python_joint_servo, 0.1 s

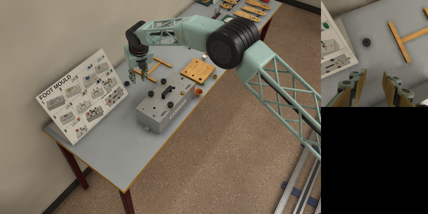R joints 9 66 54 -7 49 26, 1117 -205 148, 18 -12 -98, -52 -85 1, 39. Torso joints 204. Base. Camera 428 548 1187, 36 -50 -79, -81 -59 1
arm.servo_j([0.161, 1.150, 0.946, -0.114, 0.855, 0.455])
arm.gripper.move(0.039)
torso.move(0.204)
base.move(0.000, 0.000, 0.000)

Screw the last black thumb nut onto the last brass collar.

arm.servo_j([0.174, 1.165, 0.952, -0.080, 0.757, 0.252])
